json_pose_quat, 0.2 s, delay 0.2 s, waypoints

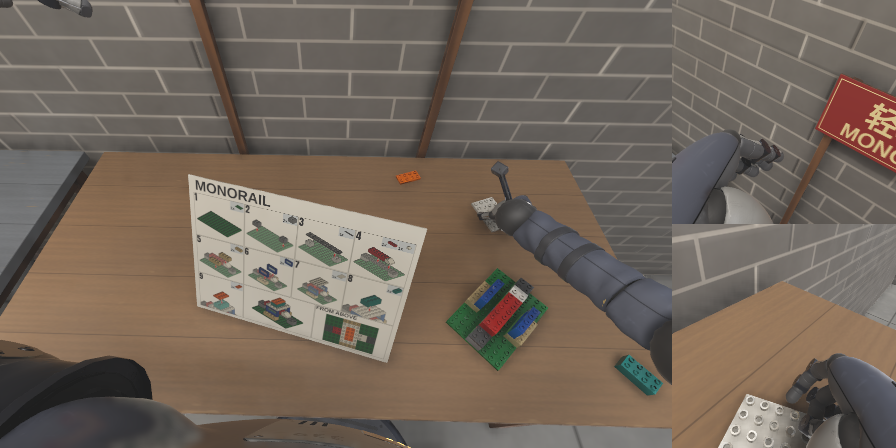R 697 -275 19, 42 27 -86, 52 -85 -1, 43, tips 15 7 118, 15 86 119, 6 44 75, -10 40 66, -21 39 59. L 420 369 560, 73 -39 -56, -52 -85 -8, 96, tips 15 12 123, 21 -106 124, 4 -106 125, -13 -107 122, -28 -104 102. Base. Head 13 55. Camera 121 16 681, 55 12 -82, 22 -98 0
{"right": {"position": [0.697, -0.275, 0.019], "rotation": [0.073, -0.929, -0.263, -0.249], "gripper": 0.043, "thumb": [0.015, 0.007, 0.118], "index": [0.015, 0.086, 0.119], "middle": [0.006, 0.044, 0.075], "ring": [-0.010, 0.040, 0.066], "little": [-0.021, 0.039, 0.059]}, "left": {"position": [0.420, 0.369, 0.560], "rotation": [0.091, 0.844, -0.256, 0.462], "gripper": 0.096, "thumb": [0.015, 0.012, 0.123], "index": [0.021, -0.106, 0.124], "middle": [0.004, -0.106, 0.125], "ring": [-0.013, -0.107, 0.122], "little": [-0.028, -0.104, 0.102]}, "base": [0.000, 0.000, 0.000], "head": [0.221, 0.966]}

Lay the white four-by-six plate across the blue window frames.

{"right": {"position": [0.697, -0.275, 0.008], "rotation": [0.072, -0.929, -0.262, -0.250], "gripper": 0.033, "thumb": [0.015, 0.013, 0.109], "index": [0.015, 0.078, 0.109], "middle": [0.006, 0.043, 0.074]}, "base": [0.000, 0.000, -0.001]}
